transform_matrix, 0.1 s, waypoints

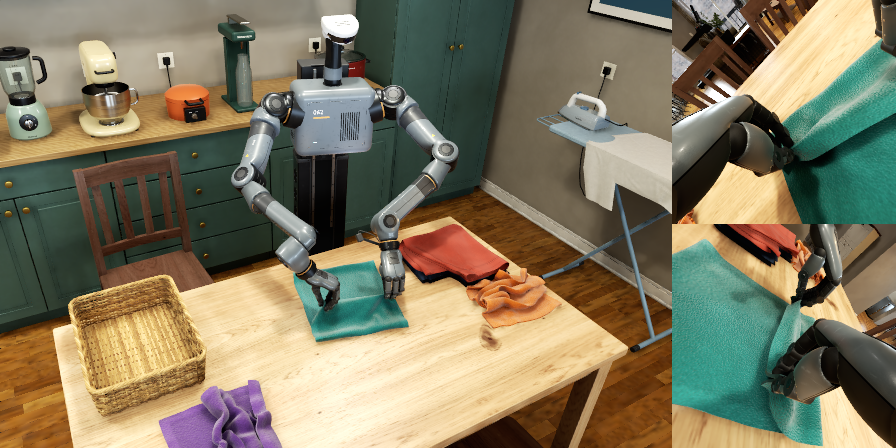R 641 -150 812, 0 -1 -100, 14 99 -1, 1, tips 16 35 124, 24 52 125, 6 54 127, -13 47 121. L 642 50 815, 3 0 -100, -100 0 -3, 0, tips 17 -44 122, 25 -58 122, 6 -53 127, -13 -51 121. Base. Camera 1930 -471 1915, -82 22 -53, 24 97 3
right matrix: -0.990 0.142 0.004 0.641 0.142 0.990 -0.007 -0.150 -0.005 -0.006 -1.000 0.812; gripper: 0.001; thumb: 0.016 0.035 0.124; index: 0.024 0.052 0.125; middle: 0.006 0.054 0.127; ring: -0.013 0.047 0.121
left matrix: -0.004 -0.999 0.034 0.642 -1.000 0.004 0.003 0.050 -0.003 -0.034 -0.999 0.815; gripper: 0.000; thumb: 0.017 -0.044 0.122; index: 0.025 -0.058 0.122; middle: 0.006 -0.053 0.127; ring: -0.013 -0.051 0.121
base: 0.000 0.000 0.000

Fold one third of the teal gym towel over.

right matrix: -0.998 0.055 -0.003 0.605 0.055 0.998 -0.007 -0.150 0.002 -0.007 -1.000 0.791; gripper: 0.000; thumb: 0.021 0.072 0.107; index: 0.022 0.032 0.116; middle: 0.006 0.040 0.119; ring: -0.012 0.048 0.121
left matrix: -0.004 -1.000 0.009 0.606 -1.000 0.004 -0.002 0.051 0.002 -0.009 -1.000 0.794; thumb: 0.022 -0.072 0.107; index: 0.024 -0.047 0.118; middle: 0.006 -0.038 0.118
